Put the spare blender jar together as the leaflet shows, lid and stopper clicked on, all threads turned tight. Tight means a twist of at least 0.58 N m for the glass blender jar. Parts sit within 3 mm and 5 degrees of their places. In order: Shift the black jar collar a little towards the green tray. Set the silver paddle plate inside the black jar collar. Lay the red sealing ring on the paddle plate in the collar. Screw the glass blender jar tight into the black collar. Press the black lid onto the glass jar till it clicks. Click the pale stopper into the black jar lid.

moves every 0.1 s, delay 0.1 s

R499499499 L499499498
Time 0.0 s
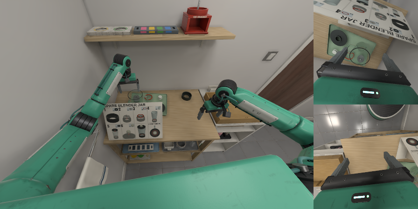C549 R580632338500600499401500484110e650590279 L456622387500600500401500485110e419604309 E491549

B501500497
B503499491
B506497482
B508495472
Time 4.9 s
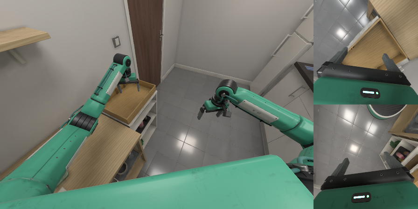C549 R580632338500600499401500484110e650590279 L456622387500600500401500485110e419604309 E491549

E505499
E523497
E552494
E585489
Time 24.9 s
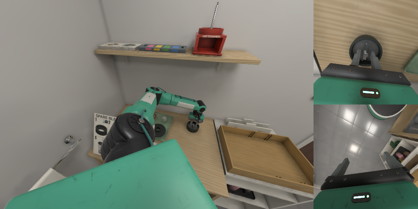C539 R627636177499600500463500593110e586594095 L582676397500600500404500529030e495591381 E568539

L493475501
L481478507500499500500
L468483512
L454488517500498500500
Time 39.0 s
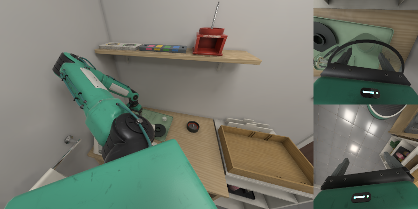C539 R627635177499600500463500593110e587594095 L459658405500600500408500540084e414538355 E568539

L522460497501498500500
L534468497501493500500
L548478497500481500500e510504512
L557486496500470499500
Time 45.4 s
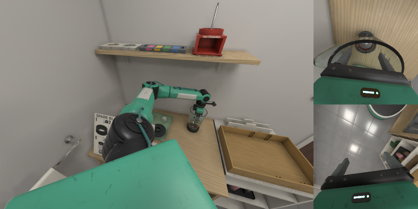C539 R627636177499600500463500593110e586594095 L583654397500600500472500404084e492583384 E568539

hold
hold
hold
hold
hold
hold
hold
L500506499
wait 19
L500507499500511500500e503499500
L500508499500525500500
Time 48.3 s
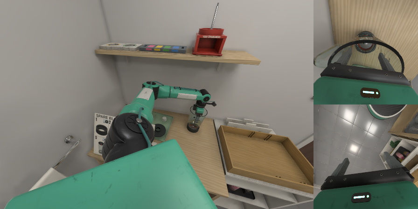C539 R627636177499600500463500593110e586594095 L583654397500600500472500404084e492583384 E568539

L498509499500540501500
L498509499500551501500
L498509499500557501500
L498509499500558501500e504499500
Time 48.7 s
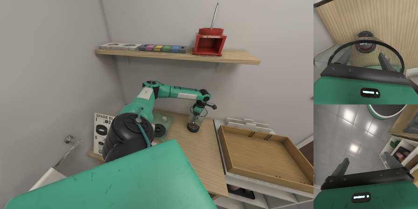C539 R627636177499600500463500593110e586594096 L583654398501600500428500431084e492582385 E568539

L498509499500557501500
L498509499500557501500
L498509499500558501500
L498509499500558501500
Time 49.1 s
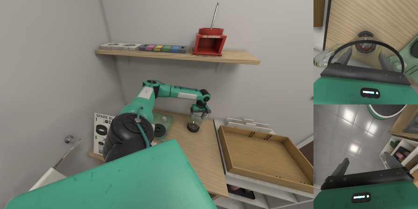C539 R627636177499600500463500593110e586594096 L583654398500600500400500507084e492581385 E568539

L498509499500557501500e504498500
L498509499500557501500
L498509499500557501500
L497509499500557501500
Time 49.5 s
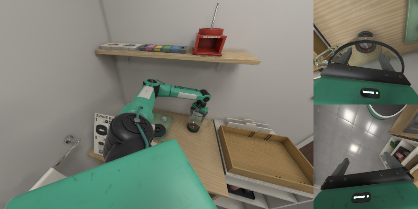C539 R627636177499600500463500593110e586594096 L583655398501600500438500579084e493580385 E568539

L497509499500558501500
L497509499500558501500
L497509499500557501500e504499500
L497509499500557501500
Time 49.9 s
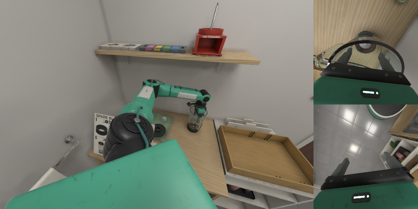C539 R627636177499600500463500593110e586594096 L583655397501600500517500598084e492580385 E568539

L497509499500557501500
L497509499500557501500
L497509499500558501500
L497509499500558501500e505499500
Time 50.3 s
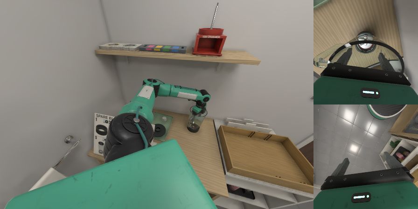C539 R627636177499600500463500593110e586594096 L583655397501600500584499554084e492579385 E568539

L498509499500557501500
L498509499500557501500
L498509499500557501500
L497509499500556501500
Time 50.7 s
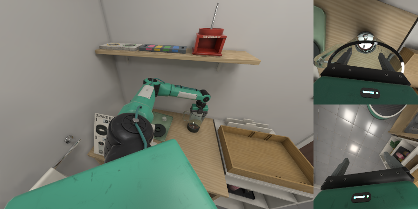C539 R627636177499600500463500593110e586594096 L583655397501600499596499473084e493578385 E568539

L497509499500550501500
L498509499500542501500e504501499
L498509499500531501500e505498500
L498509499500520501500e503502499
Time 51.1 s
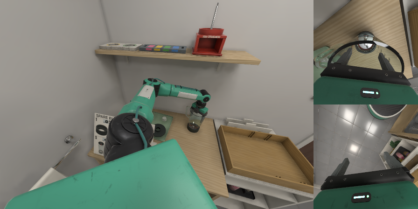C539 R627636177499600500463500593110e586594096 L583655397501600499554499416084e493578385 E568539

L498509499500510501500e502504499
hold
hold
hold
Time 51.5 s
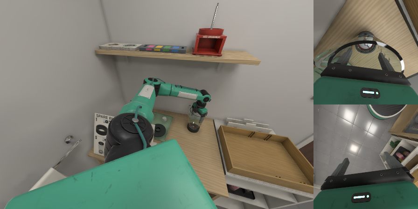C539 R627636178499600500463500593110e586594096 L583655397500600500538499407083e493577385 E568539

hold
L498502499500500501485
L498497499500498501500
L498494499500489500500
L498494499501477500500
L497497499501463500500
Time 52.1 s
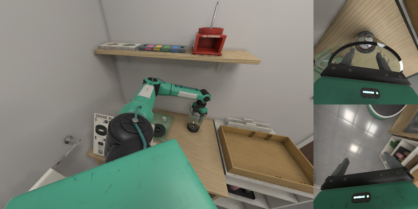C539 R627636177499600500463500593110e585594095 L583654397500600499544499410068e492577385 E568539

L499498499500453500500
L499499500500447500500e503500500
L499500499500446500500
L499499499501446500500
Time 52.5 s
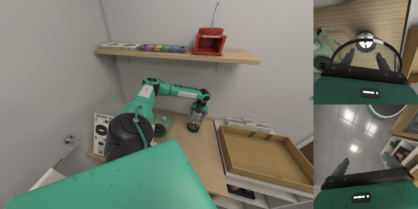C539 R627635177499600500463500593110e586594095 L582654397500600499588499453068e492577385 E568539

L499499499501446500500
L499499499500446500500
L499500500500446500500e503502499
L500500500500446500500
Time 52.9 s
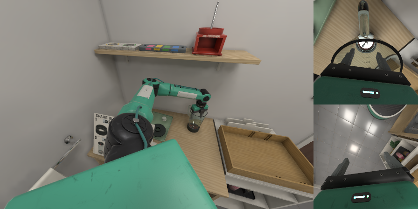C539 R627635177499600500463500593110e586594095 L582653397500600500596500530068e491578385 E568539

L500499499500446500500
L499499499500446500500e503501500
L499499499501446500500
L499499500501446500500
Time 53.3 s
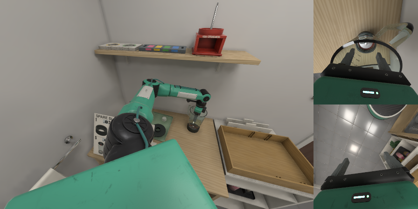C539 R627636177499600500463500593110e586594095 L582654397500600500547500589068e491579385 E568539

L499499499500446500500
L499499500500446500500e504500500
L499499499500446500500
L499499500501446500500
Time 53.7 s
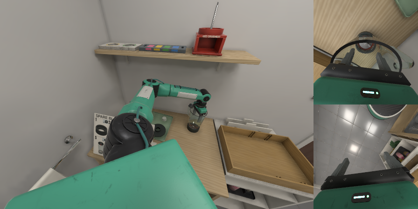C539 R627635177499600500463500593110e586594095 L583654397500600500470500595068e492579385 E568539

L498499499500446500500
L499499499500447500500
L499499500501446500500
L500499500501446500500e502501499
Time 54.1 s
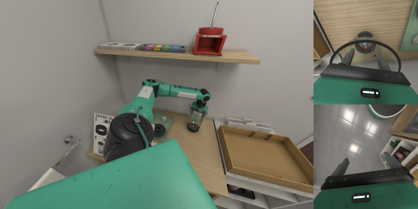C539 R627635177499600500463500593110e586594095 L582653397500600500411500547068e491580385 E568539

L499500499500447500500
L499499499500453499500
L499500499501460500500
L499500499501471500500
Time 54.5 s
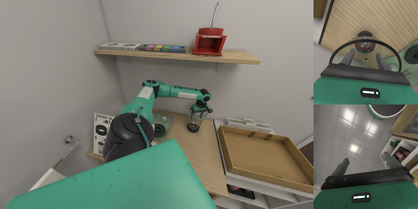C539 R627636177499600500463500593110e586594095 L582654397500600500404500474068e491581384 E568539

L499503499500482500500
L499504499500492500500
L499504499500497500524
L499504499
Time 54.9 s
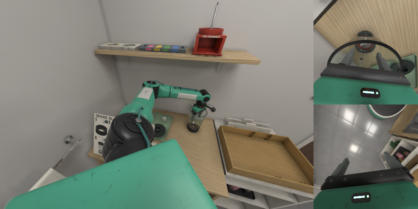C539 R627636177499600500463500593110e586594095 L582655397499600500416499446068e492582384 E568539

L499504500500502500500e503498500
L499505499500512500500
L499505499500524500500
L499505499500538500500
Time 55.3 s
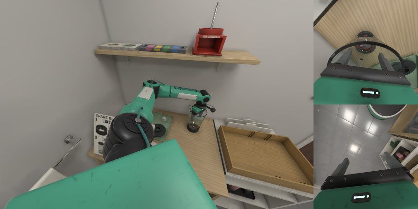C539 R627636177499600500463500593110e586594095 L583656397500600500413500451082e492581385 E568539

L498505499499549500500
L498505499499554500500
L498505499499555500500
L498505499499555500500e502499500
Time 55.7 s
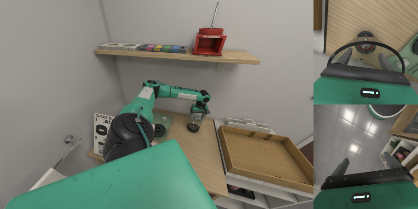C539 R627636177499600500463500593110e586594095 L583656397500600501401500513083e492581385 E568539

L498505499499555500500e503498500
L498505499499555501500e503498500
L498505499499555501500e504499500
L498505499499555501500
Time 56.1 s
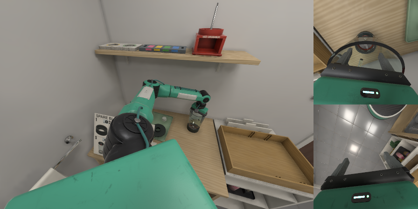C539 R627636177499600500463500593110e586594095 L583656397501600501440500580083e492580385 E568539

L498505499499555501500
L498505499499555501500
L498505499499555501500
L498505499499555501500
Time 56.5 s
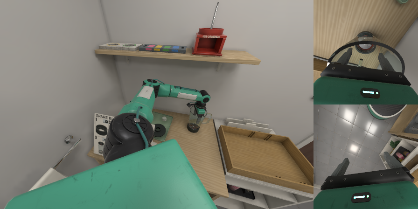C539 R627636177499600500463500593110e586594095 L583656397501600501515499599083e492580385 E568539

L498505499499555501500e505499500
L498505499499555501500e505498500
L498505499499554501500e506498500
L498505499500549501500e505500500
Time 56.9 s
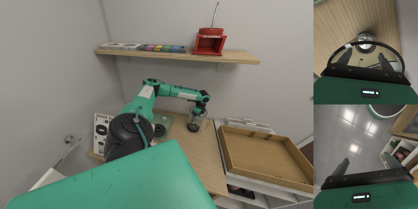C539 R627636177499600500463500593110e586594095 L583656397501600500581499559083e492579385 E568539

L498505499500541502500
L498505499500529502500
L498505499500519501500
hold
